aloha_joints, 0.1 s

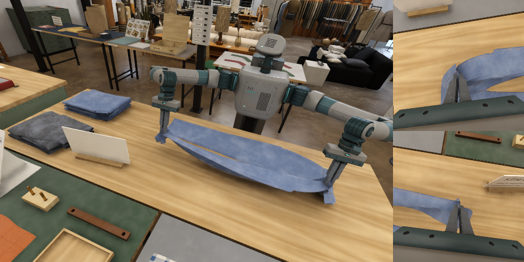R joints 98 63 -79 105 -92 96 -139, 614 -408 1017, 25 0 -97, 1 -100 0, 6. L joints 93 61 -76 110 -94 95 -132, 604 372 993, 26 0 -97, 0 -100 0, 5. Torso joints 615. Base. Camera 1294 -27 1617, -76 -23 -61, -35 94 8
[1.627, 1.073, -1.322, 1.928, -1.640, 1.666, -2.301, 0.04, 1.708, 1.098, -1.370, 1.829, -1.598, 1.674, -2.425, 0.05, 0.615, 0.000, 0.000, 0.000]

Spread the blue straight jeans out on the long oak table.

[1.629, 1.077, -1.320, 1.938, -1.638, 1.670, -2.295, 0.00, 1.710, 1.105, -1.368, 1.843, -1.599, 1.675, -2.419, 0.05, 0.615, 0.000, 0.000, 0.000]
